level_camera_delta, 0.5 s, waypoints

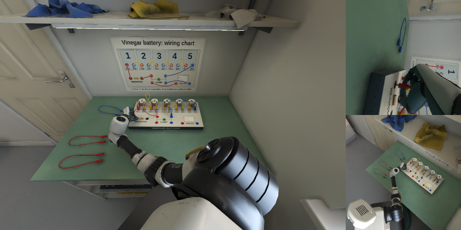R -244 577 550, 52 62 60, -71 -7 70, 1, tips 17 35 106, 19 56 108, 7 45 63, -10 43 56, -22 42 51. Base. Head -50 45. Camera 1483, 1 72 70, 100 -1 0

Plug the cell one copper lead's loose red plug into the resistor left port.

R500515498500500500499t504523484i505478483m500500501r500500500l500500500
